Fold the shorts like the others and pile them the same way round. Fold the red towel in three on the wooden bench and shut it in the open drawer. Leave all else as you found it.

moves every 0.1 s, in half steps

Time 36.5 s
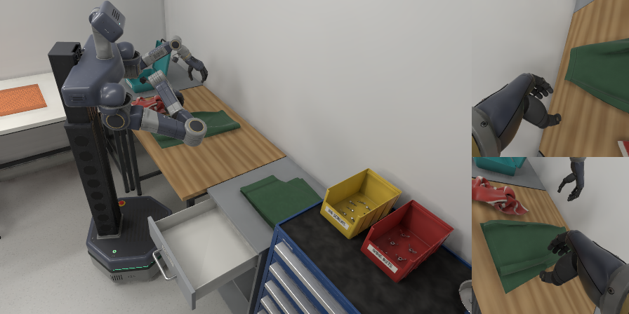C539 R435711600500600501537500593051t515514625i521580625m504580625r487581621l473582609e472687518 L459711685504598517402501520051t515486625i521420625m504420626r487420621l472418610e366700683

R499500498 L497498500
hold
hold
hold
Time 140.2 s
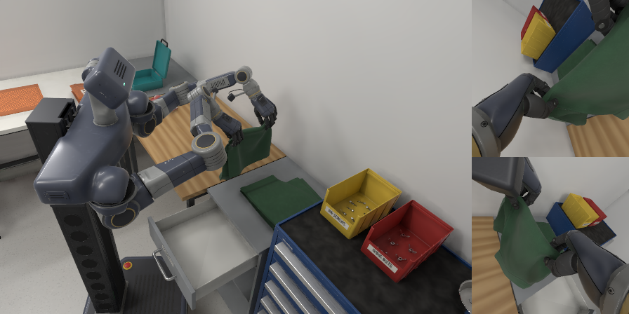C539 R512690514510599512597493477003t519545621i526563626m505562625r487558622l473557609e492646437 L547690545523595519434501575000t524454621i522437627m504441624r488446621l473444609e453673571

hold
hold
hold
hold
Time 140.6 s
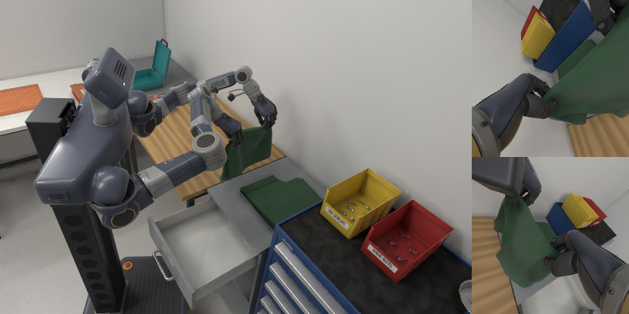C539 R512690514510599512597493477003t519545621i526563626m505562625r487558622l473557609e492646437 L547690545523595519434501575000t524454621i522437627m504441624r488446621l473444609e453673571

hold
hold
hold
hold
hold
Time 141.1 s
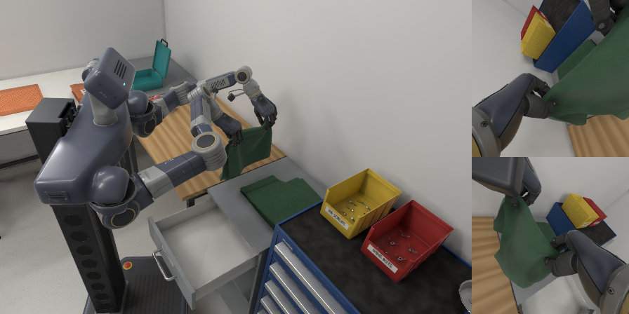C539 R512690514510599512597493477003t519545621i526563626m505562625r487558622l473557609e492646437 L547690545523595519434501575000t524454621i522437627m504441624r488446621l473444609e453673571

hold
hold
hold
hold
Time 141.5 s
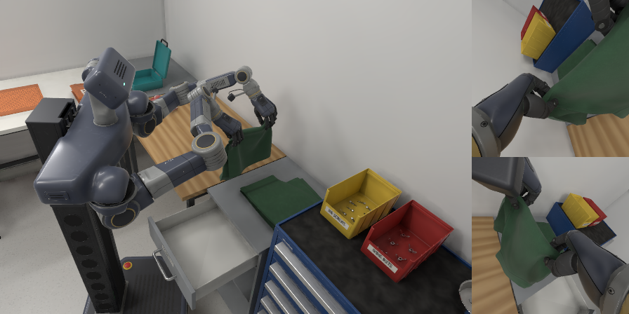C539 R512690514510599512597493477003t519545621i526563626m505562625r487558622l473557609e492646437 L547690545523595519434501575000t524454621i522437627m504441624r488446621l473444609e453673571

R512502511 L515502508500500497500
R528506524 L531508518502500496500
R533508527500498497500 L538512523503500495500
R532508526 L538512523503498495500
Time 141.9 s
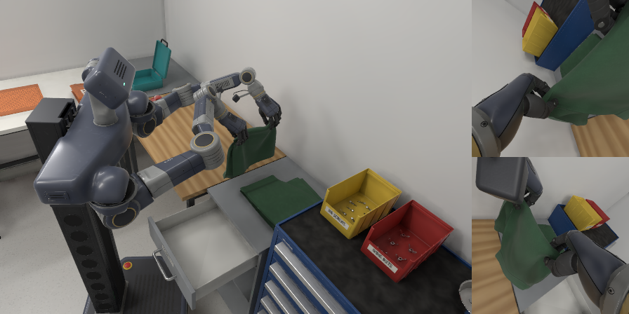C539 R518692519511599512597492478003t519545621i526564626m505562625r487558622l473557609e490648440 L554692549525595520435501576000t524454621i522437627m504441624r488446621l473444609e456674570

R529508523500498497500 L534510519503498495500
R527510519 L531508516503500495500
R523510518500498497500 L529510513503500495500
R520510515 L526514512504500492500
